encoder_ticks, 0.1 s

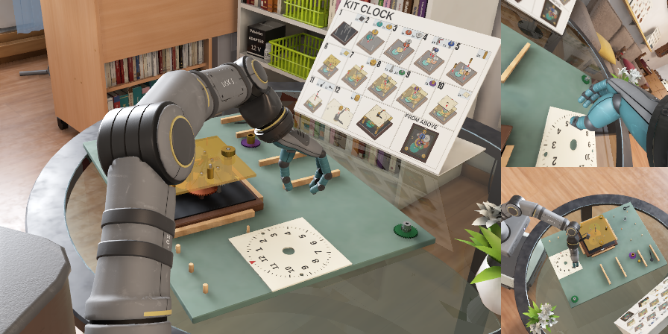R joints -24 40 -26 67 -20 67 81, 599 -25 103, 0 0 -100, 35 -94 0, 28, tips 13 18 105, 20 59 105, 5 59 105. Torso joints 229. Base. Camera -297 -236 649, 83 28 -49, 34 -94 3
1775,2503,1747,2811,1817,2805,2969,28,13,18,105,20,59,105,5,59,105,229,0,0,2048

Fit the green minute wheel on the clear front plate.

1877,2532,1760,2778,1837,2730,2860,28,13,19,105,20,60,105,5,59,105,229,0,0,2048
